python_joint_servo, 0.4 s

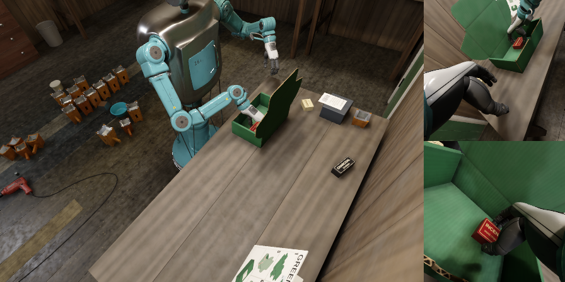R joints 40 17 -62 104 -2 -86 65, 489 -51 828, 11 -1 -99, 99 -3 11, 45, tips 15 13 124, 21 73 125, 4 73 125. L joints -1 42 10 138 59 -83 0, 366 262 933, -1 -10 -100, -85 52 -5, 63, tips 15 -8 125, 21 -86 126, 4 -85 126. Torso joints 311. Base. Camera 876 -799 1804, -43 45 -79, 79 60 -9
right.servo_j([0.697, 0.303, -1.084, 1.819, -0.036, -1.492, 1.132])
right.gripper.move(0.045)
right.move_thumb(0.015, 0.013, 0.124)
right.move_index(0.021, 0.073, 0.125)
right.move_middle(0.004, 0.073, 0.125)
left.servo_j([-0.018, 0.733, 0.180, 2.409, 1.028, -1.443, 0.005])
left.gripper.move(0.063)
left.move_thumb(0.015, -0.008, 0.125)
left.move_index(0.021, -0.086, 0.126)
left.move_middle(0.004, -0.085, 0.126)
torso.move(0.311)
base.move(0.000, 0.000, 0.000)

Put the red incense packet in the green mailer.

right.servo_j([0.693, 0.303, -1.086, 1.817, -0.043, -1.494, 1.141])
right.gripper.move(0.049)
right.move_thumb(0.014, 0.011, 0.124)
right.move_index(0.021, 0.076, 0.125)
right.move_middle(0.004, 0.076, 0.125)
left.servo_j([-0.017, 0.734, 0.182, 2.411, 1.029, -1.445, 0.007])
